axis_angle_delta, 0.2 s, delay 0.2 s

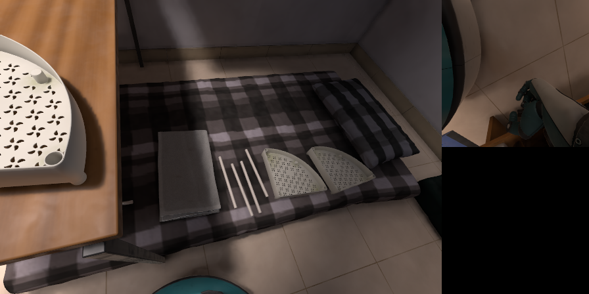R -308 -250 165, -44 76 -48, 6 -51 -86, 15, tips 17 26 107, 17 68 107, 6 44 75, -10 40 66, -22 39 59. Base. Head -17 31. Camera 313 -29 1020, 46 -24 -85, -25 -96 14

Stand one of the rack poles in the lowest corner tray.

rotation: -0.96 -0.20 0.20 0.1; gripper: 1.5; thumb: 0.0 0.0 0.0; index: 0.0 -0.1 0.0; middle: 0.0 0.0 0.0; ring: 0.0 0.0 0.0; little: 0.0 0.0 0.0
base: -0.1 9.3 0.1
